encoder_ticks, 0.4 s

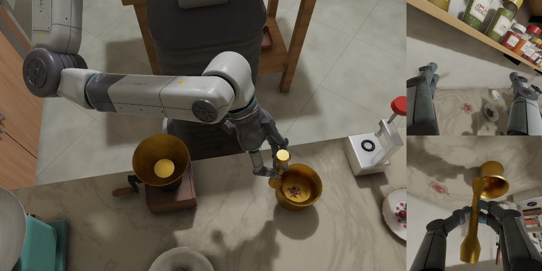R joints 46 21 -59 102 -146 71 101, 510 83 1037, 49 39 -78, -75 65 -15, 7, tips 0 -13 144, 12 13 146, -12 10 146. L joints 17 53 9 106 -93 40 -90, 610 356 1380, 89 -45 -7, -39 -83 40, 126, tips 0 75 145, 12 -74 147, -12 -74 147. Torso joints 398. Camera 759 -80 1685, -48 3 -88, 15 99 -5
2574,2287,1381,3206,391,2857,3202,7,0,-13,144,12,13,146,-12,10,146,2240,2656,2154,3250,991,2508,1020,126,0,75,145,12,-74,147,-12,-74,147,398

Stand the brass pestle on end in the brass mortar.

2574,2276,1383,3198,390,2858,3208,0,0,9,132,12,-6,137,-12,-7,137,2240,2656,2154,3250,991,2508,1020,126,0,75,145,12,-74,147,-12,-74,147,398
